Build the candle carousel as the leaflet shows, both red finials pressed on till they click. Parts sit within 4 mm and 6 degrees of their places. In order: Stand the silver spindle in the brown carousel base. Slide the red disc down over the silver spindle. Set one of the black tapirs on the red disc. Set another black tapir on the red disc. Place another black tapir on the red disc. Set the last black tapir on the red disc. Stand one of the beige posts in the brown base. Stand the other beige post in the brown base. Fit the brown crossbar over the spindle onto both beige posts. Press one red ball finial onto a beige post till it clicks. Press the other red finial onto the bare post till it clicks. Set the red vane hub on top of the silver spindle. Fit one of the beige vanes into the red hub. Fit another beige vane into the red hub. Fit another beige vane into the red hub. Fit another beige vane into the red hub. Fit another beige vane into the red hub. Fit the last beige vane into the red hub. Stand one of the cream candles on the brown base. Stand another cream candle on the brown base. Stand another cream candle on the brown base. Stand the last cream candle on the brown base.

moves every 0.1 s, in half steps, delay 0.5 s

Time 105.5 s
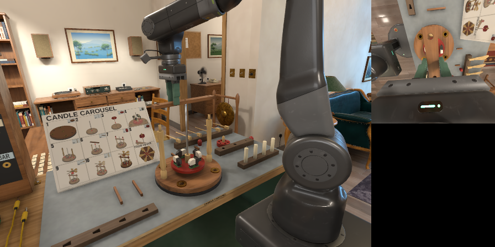C518 R489536418500600500446500584029e552445359

R503528499
R503522499
R501516498
R500516500
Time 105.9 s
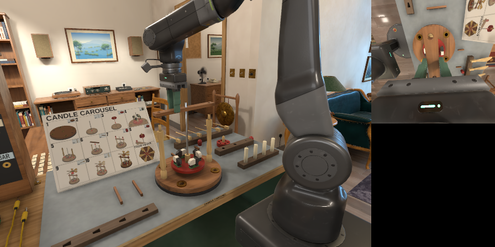C518 R489544418501600500446500584029e550446361

R503516499
R503518499
R503520499
R503520499
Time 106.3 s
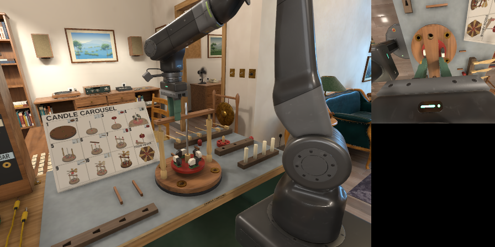C518 R489550418500600500446500584029e548446362

hold
R501502498
hold
hold
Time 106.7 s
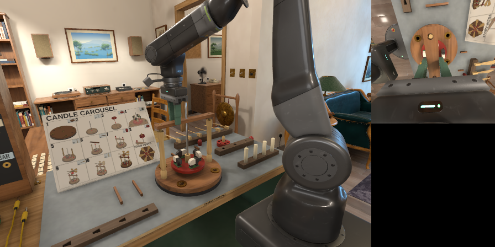C518 R489554418500600500446500584029e546447363

R502500501500500500517
hold
hold
hold
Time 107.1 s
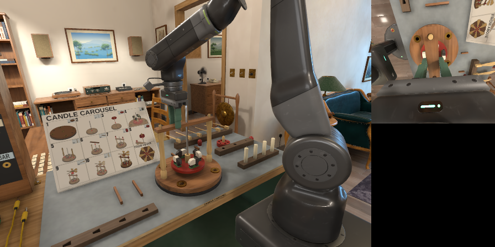C518 R489556418500600500446500584029e545447364

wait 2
R501494498
R501472498
R504446500
R515426507
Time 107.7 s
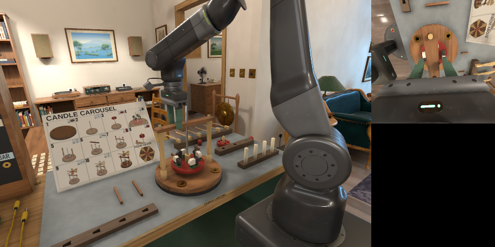C518 R489556418500600500446500584046e545447364

R530414517
R550426529
R566448542
R579474550
R586496555
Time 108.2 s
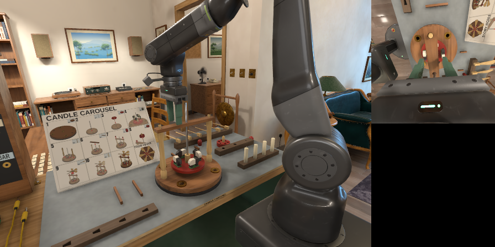C518 R490548418500600500446500584046e550446361

R587516557
R585528556
R583538555501500498500
R579544555
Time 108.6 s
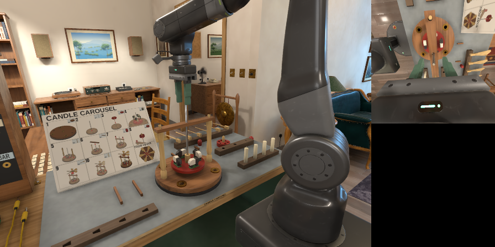C518 R501534426500600500446500584046e558444359

R577548554501498498500
R574552554501494498500
R573556553501492498500
R570558554501490498500
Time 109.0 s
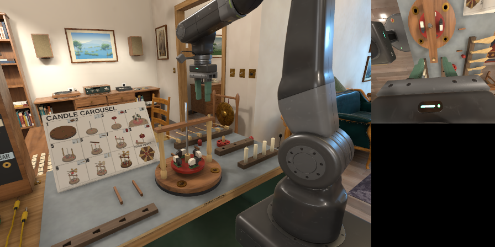C518 R520538438500600500446500584046e560445363

R568560553500486500500
R567560555502484501497
R566560556503482499500
R563558557501482498500
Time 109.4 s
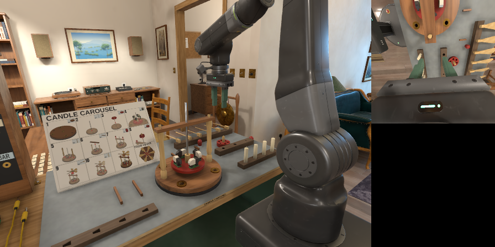C518 R537549450500600500444500583046e559447373

R561560557501486498500
R560558562500490500500
R559556564500492500500
R556556564503494499500
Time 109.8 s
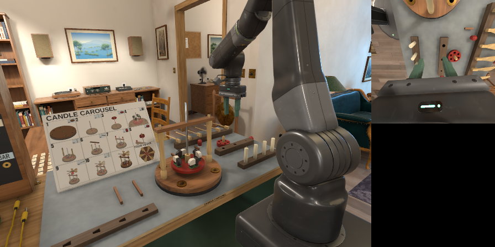C518 R552562462500600500435500576046e559452388

R554554568503496499500
R555550570
R552550571
R548550566
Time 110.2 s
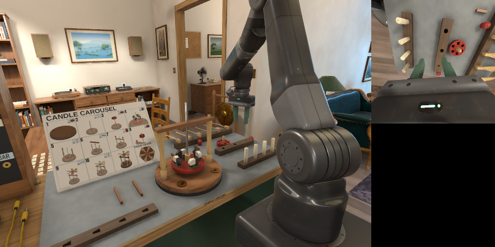C518 R566576476500600499428500569043e562461406

R541542552
R530528535
R513512517
hold
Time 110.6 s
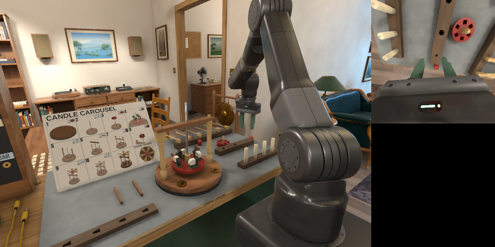C518 R578588492500600500426500567043e567473422

R499498497
hold
hold
hold
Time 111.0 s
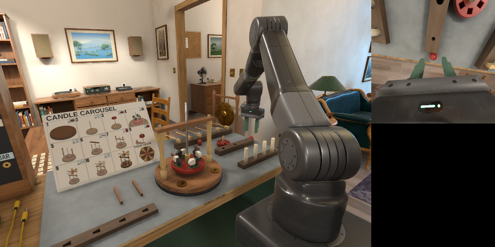C518 R586596502500600500426500567043e570481430

R498498496
R498496496
R498496496
hold
hold
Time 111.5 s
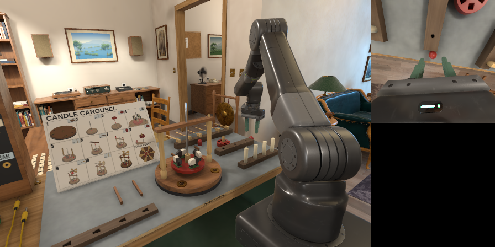C518 R587596503500600500426500567043e570481430

hold
R501516498
R502534497
R502544497
